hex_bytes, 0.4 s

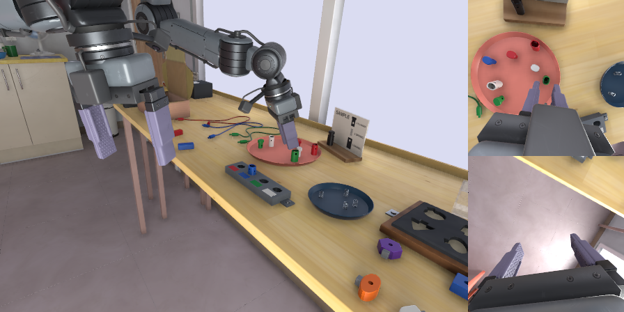R -136 148 350, 11 99 5, 93 -9 -36, 94. L 148 250 661, 33 94 5, 15 0 -99, 27. Base. Camera 312, 1 41 91, 100 -1 0

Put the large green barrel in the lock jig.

80080080080080080000080E7FD82B7FA80C81BB71800800800
